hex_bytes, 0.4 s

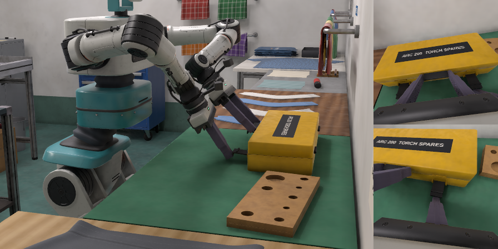R 121 444 1474, 53 85 7, -17 18 -97, 0. L 208 383 1587, 68 70 -20, -28 0 -96, 80. Base. Camera 1265, 0 23 97, 100 1 0

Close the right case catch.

8397F67D780A7E880AF8F800800800800800800681800800800
